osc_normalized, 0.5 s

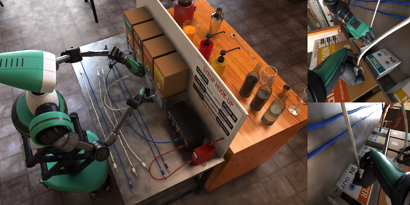R 653 -55 856, 83 -8 -55, -1 99 -16, 15, tips 17 25 107, 17 68 108, 7 44 73, -10 41 62, -22 39 56. L 655 79 984, 83 8 -55, 0 99 15, 15, tips 17 -26 107, 17 -68 108, 6 -44 73, -10 -40 63, -21 -39 58. Base. Camera 290 -920 2192, 22 51 -83, 91 -40 0

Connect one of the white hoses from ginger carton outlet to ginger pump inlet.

[-0.007, 0.000, 0.000, -0.014, -0.016, 0.001, 0.68, 0.000, 0.000, 0.000, 0.000, 0.000, 0.000, 0.000, 0.001, 0.007, 0.000, -0.007, 0.015, -0.002, -0.001, 0.010, -0.006, -0.004, 0.004, 0.005, -0.029, -0.014, 0.69, 0.000, 0.000, 0.000, 0.000, 0.000, 0.000, 0.000, 0.000, 0.000, 0.001, -0.005, 0.009, 0.000, 0.000, 0.000, 0.000, 0.000, 0.000]
